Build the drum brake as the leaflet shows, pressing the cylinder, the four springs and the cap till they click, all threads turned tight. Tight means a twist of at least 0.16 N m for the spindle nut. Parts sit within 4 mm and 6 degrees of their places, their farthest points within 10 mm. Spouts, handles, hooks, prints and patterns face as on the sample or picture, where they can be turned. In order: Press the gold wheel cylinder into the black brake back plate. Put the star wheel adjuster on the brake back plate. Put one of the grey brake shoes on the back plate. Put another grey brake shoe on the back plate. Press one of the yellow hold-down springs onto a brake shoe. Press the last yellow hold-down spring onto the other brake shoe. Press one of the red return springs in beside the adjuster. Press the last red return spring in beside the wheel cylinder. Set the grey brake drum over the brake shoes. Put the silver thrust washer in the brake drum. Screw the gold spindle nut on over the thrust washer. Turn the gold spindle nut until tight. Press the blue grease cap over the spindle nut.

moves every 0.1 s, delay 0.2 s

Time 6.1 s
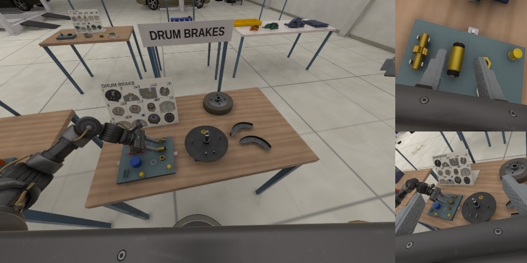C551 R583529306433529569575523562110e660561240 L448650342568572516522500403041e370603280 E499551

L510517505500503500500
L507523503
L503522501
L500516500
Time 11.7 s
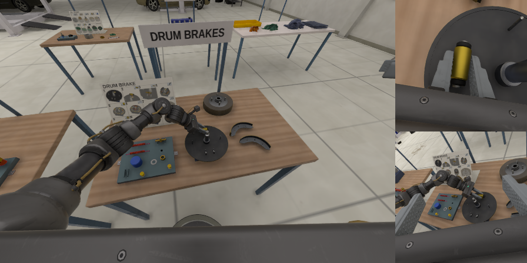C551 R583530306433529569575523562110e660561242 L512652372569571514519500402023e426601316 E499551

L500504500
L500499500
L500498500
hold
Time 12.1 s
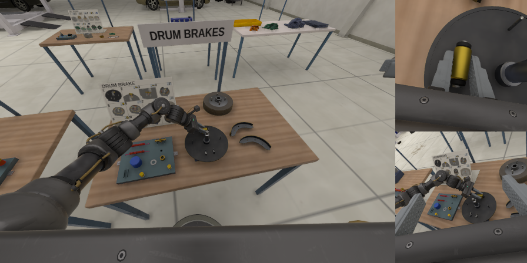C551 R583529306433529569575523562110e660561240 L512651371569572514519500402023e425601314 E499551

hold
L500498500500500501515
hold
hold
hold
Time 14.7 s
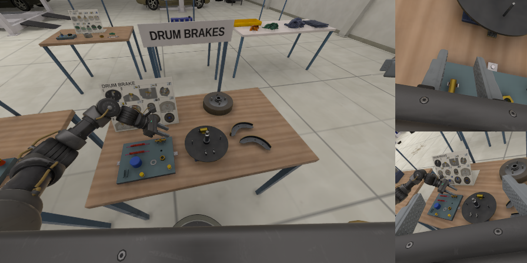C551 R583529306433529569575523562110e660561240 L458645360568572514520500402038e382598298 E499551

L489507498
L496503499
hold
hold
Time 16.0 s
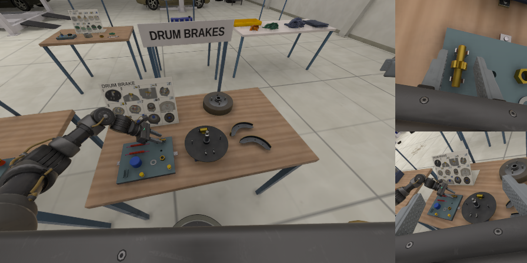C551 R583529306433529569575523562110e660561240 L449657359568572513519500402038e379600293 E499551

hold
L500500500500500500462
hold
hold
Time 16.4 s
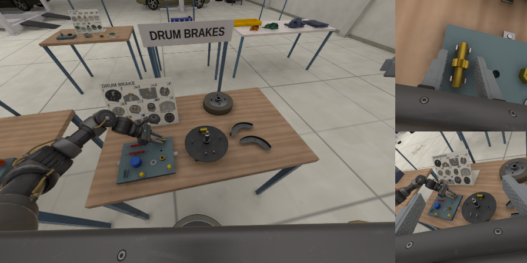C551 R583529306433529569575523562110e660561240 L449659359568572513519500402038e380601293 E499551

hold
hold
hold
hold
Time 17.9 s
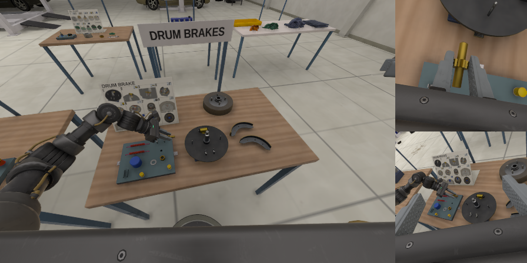C551 R583529306433529569575523562110e660561240 L467644352568572514520500402021e382600296 E499551

L552490481
L552491481
L553494481
L553498482
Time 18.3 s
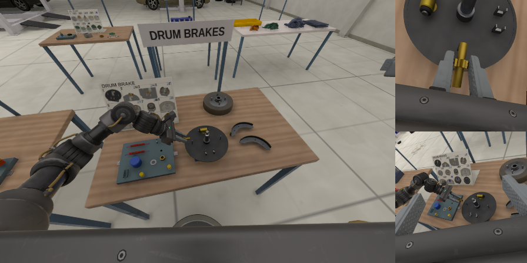C551 R583529306433529569575523562110e660561240 L488638345568572514520500402021e394604302 E499551

L551502482
L546507484
L533513488
L519515493
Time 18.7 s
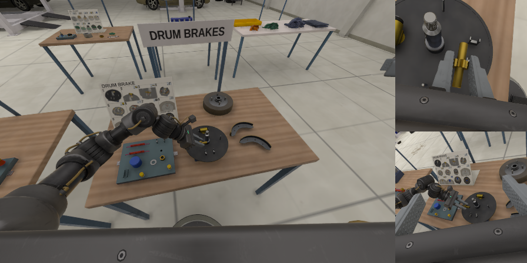C551 R583529306433529569575523562110e660561240 L509637338568572513519500402021e409607307 E499551

L507510497
L501504499
hold
hold
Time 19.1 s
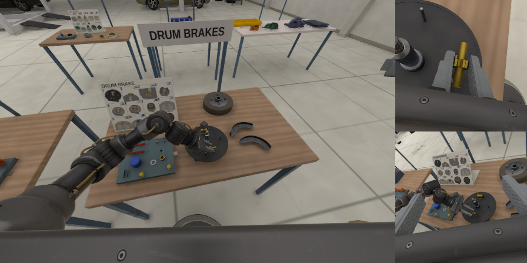C551 R583529306433529569575523562110e660561240 L519642334568572514520500402021e417611306 E499551

hold
L500505500
L500510500
L499514500
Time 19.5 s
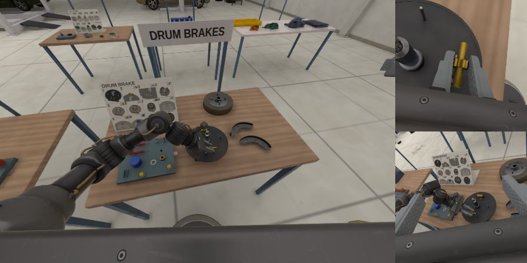C551 R583529306433529569575523562110e660561240 L519643334568572513519500402021e416611306 E499551

L499513500
L499512500
L500510500
L500507499
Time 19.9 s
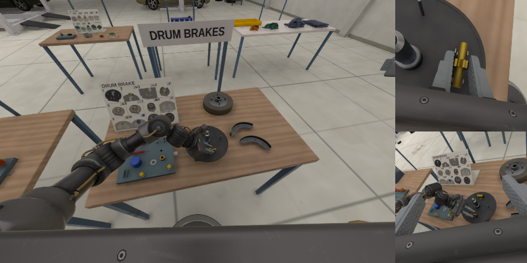C551 R583529306433529569575523562110e660561240 L519647334568572513519500402021e416613304 E499551

hold
hold
L500500500500500500514
hold
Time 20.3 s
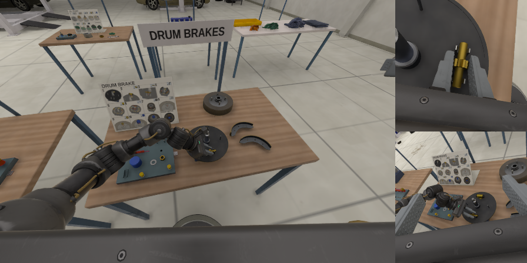C551 R583529306433529569575523562110e660561240 L519650334568572514519500402021e416615303 E499551

hold
hold
hold
hold
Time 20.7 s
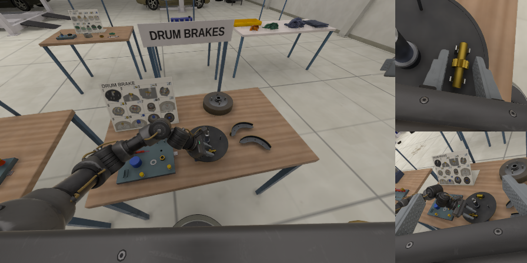C551 R583529306433529569575523562110e660561240 L519650334568572514519500402035e416615303 E499551

L499492500e502498502
L497484499e500494505
L486477496e489490505
L472476492e476488502
L458477489e462486497
L449479487e449478495
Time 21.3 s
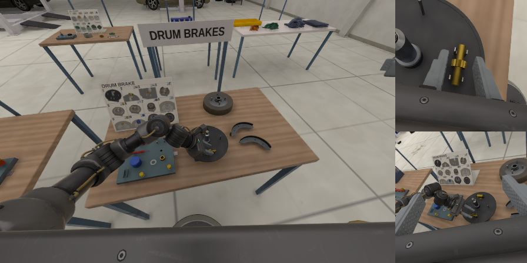C551 R583529306433529569575523562110e660561240 L515644333568572514520500402035e411611304 E499551

L445482485e444477489
L444484485e444479483
L444486484
L443487484
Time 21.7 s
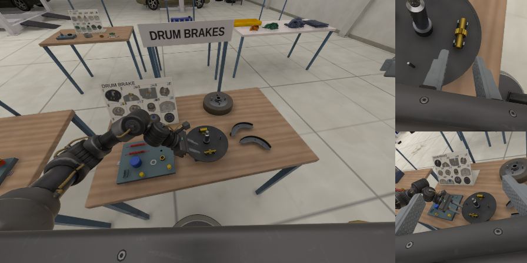C551 R583529306433529569575523562110e660561240 L498636329568572514520501402035e396605302 E499551

L444490484499500500500
L448494485
L459500489
L472504492500500500500
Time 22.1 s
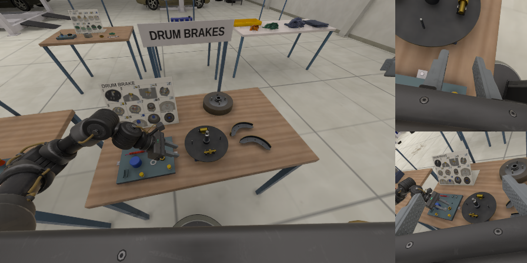C551 R583529306433529569575523562110e660561240 L473631322568572514520500402035e371596288 E499551

L487504496
hold
hold
hold
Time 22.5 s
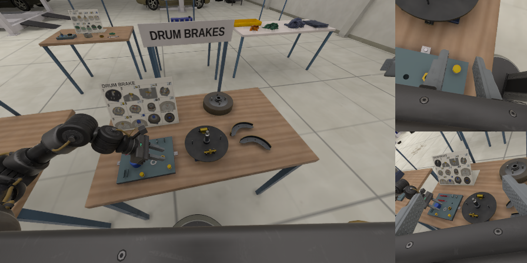C551 R583529306433529569575523562110e660561240 L463632319568572514520500402035e365595281 E499551

hold
hold
R500500500
R501501502500499500500
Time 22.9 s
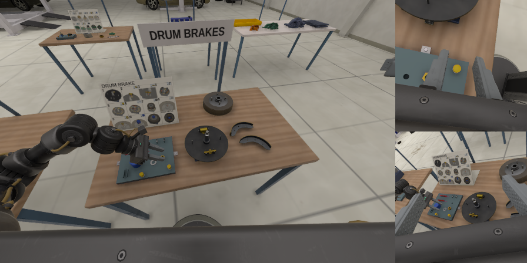C551 R583529306433529569575523562110e660561240 L463632319568572514520500402035e365595281 E499551

R501502503499498501500
R501502505499498501500
R501503506499497501500e499505506
R502504507499496501500e499507506
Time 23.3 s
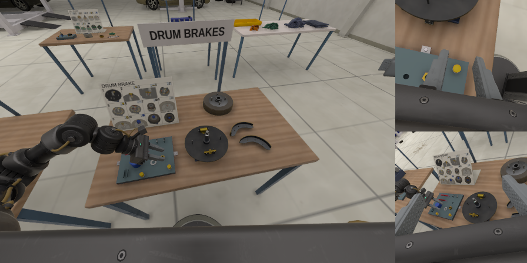C551 R583530307432529567573524564110e660561240 L463632319568572514520500402035e365595281 E499551

R502505509499496501500e499507506
R502507511499495502500e498508508
R502507512499494502500e498510509 L500500500
R502509513498494502500e498510509
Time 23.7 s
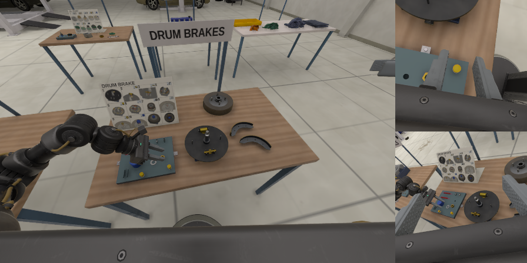C551 R584532311427529563569526568110e660564243 L463632319568572514520500402035e365595281 E499551

R501511515498493502500e498509510
R500511518499493503500e497510511
R500514520499492503500e496512514
R499517521499492503500e495513516
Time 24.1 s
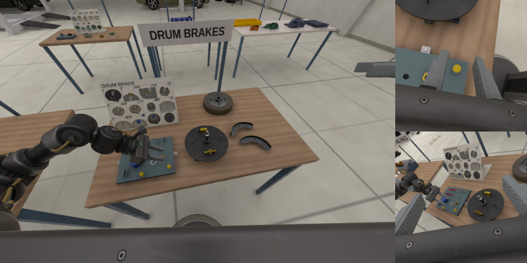C551 R584535316422528556562530573110e659567246 L463632319568572514520500402035e365595281 E499551

R497519523500491503500e494514518
R495521524500491503500e494512519
R493523525500491503500e493512520
R491526526500491502500e492511522
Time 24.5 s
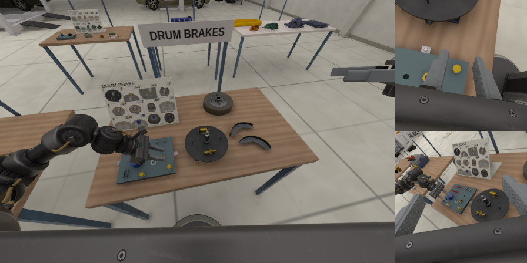C551 R583543325414525545551533579110e657572252 L463632319568572514520500402035e365595281 E499551

R488529527500491502500e491511522
R486532527500491502500e491509523
R483535527500491501500e491506522
R481537526501491500500e490505524
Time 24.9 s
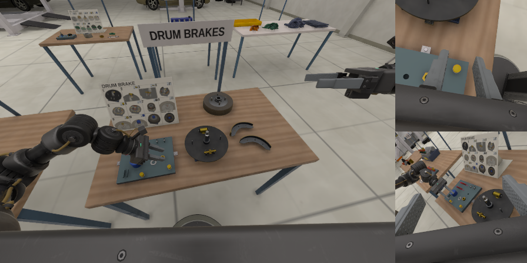C551 R579555337408521532538534586110e653578263 L463632319568572514520500402035e365595281 E499551

R480539524501491499500e488505525
R479542522501491499500e488504525
R478544521502492498500e488502524
R479546519502492496500e487500525
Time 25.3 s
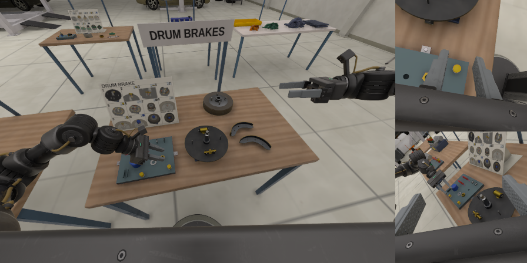C551 R570570346404521519526533591110e648579273 L463632319568572514520500402035e365595281 E499551

R480546517502492495500e487496526
R481547514503492494500e487495524
R484547512503492493500e486494523
R487547509504492493500e487493522
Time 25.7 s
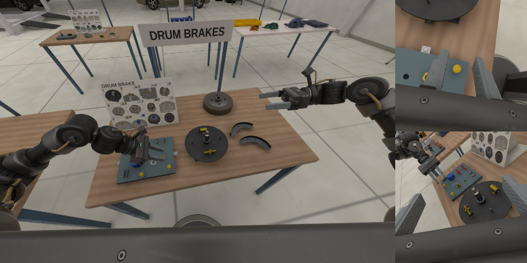C551 R562589354404526509517528594110e643579284 L463632319568572514520500402035e365595281 E499551

R491546508504493492500e488491521
R495545507504493491500e487490519
R499542506505493490500e487490519
R503540505505493490500e487489517
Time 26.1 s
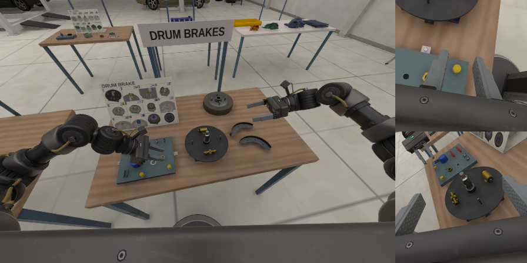C551 R558608357407536500509522597110e638575293 L463632319568572514520500402035e365595281 E499551

R507538504505494490500e489490516
R511534504505494489500e489488514
R514531503506494489500e491488512
R516527504506494490500e491487511
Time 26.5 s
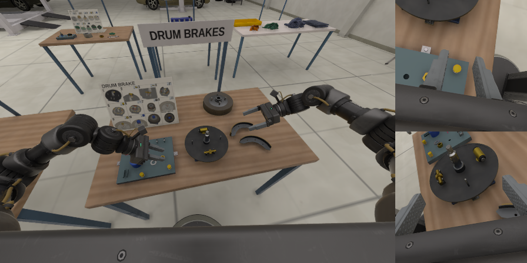C551 R561623359413549495502514599110e633571299 L463632319568572514520500402035e365595281 E499551

R518524504505494490500e491486511
R519520504505495490500e492489509
R520516503505495491500e494489509
R519514503504496492500e494490507
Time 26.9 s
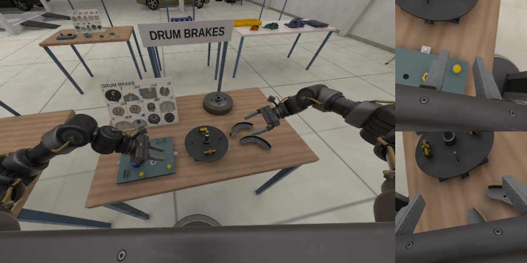C551 R568632361421561493495506600110e630566304 L463632319568572514520500402035e365595281 E499551

R518511503503496493500e494491507
R516508503503497494500e496492505
R513506502503497495500
R511504502502498496500
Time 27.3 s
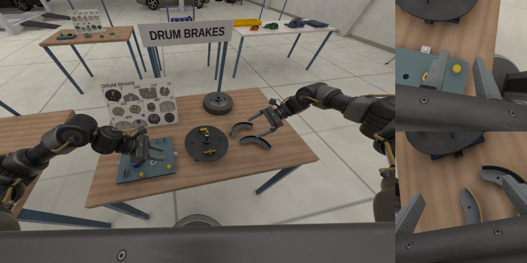C551 R574637362427568491491502600110e628563306 L463631319568572514520500402035e365594281 E499551

R508504501501499497500
R505502501501499498500
hold
hold
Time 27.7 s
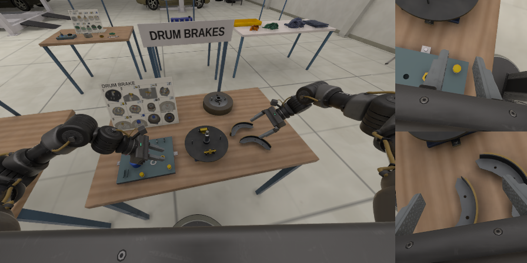C551 R579639363431572492488500599110e627561307 L463632319568572514520500402035e365595281 E499551

hold
R499506500500500500460
R499515500500501500460
R500526499500501499460
R500532500500500499461
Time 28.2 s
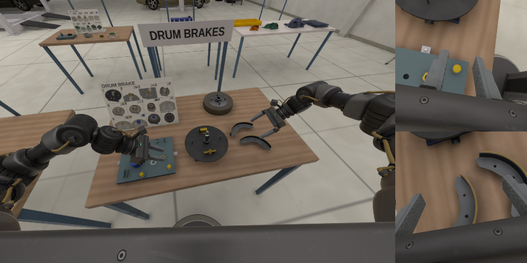C551 R579640363431572492488500599109e626563308 L463632319568572514520500402035e365595281 E499551

R500530500500500500500
R500522500
R500512499
hold
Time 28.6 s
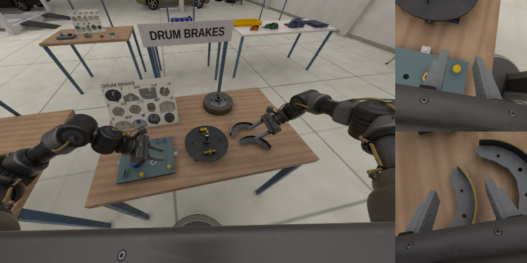C551 R578651363431572492488500599062e623568309 L463632319568572514520500402035e365595281 E499551

hold
hold
hold
R498505500
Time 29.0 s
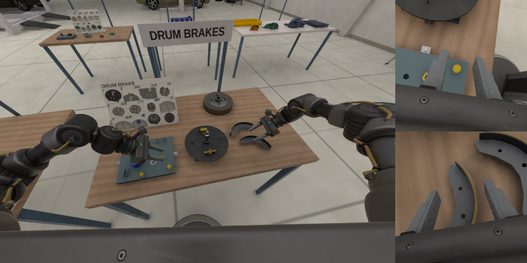C551 R578654363431572492488500599062e622570309 L463632319568572514520500402035e365595281 E499551

R495511500
R494519500
R496522501
R498520500e492509503
